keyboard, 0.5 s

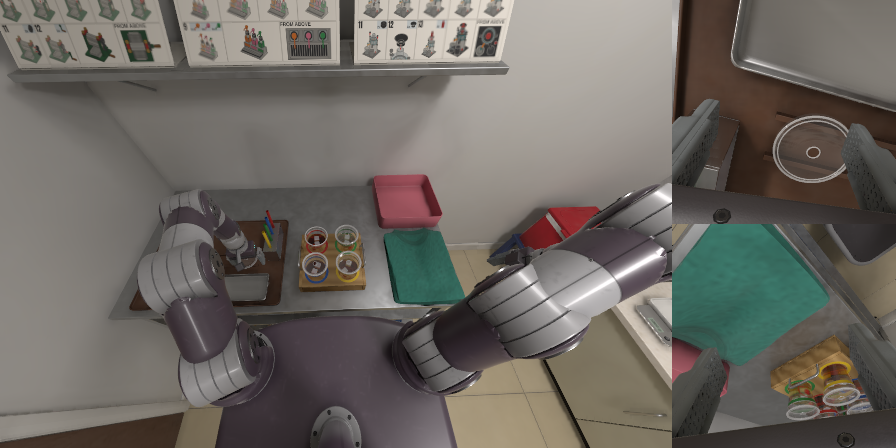R 457 623 265, -32 93 17, -49 -1 -87, 94. L -349 826 409, 1 100 0, -99 1 -13, 94. Base. Camera 930, 0 81 59, 100 0 0

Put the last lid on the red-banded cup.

L> a43 f34 w14 q2
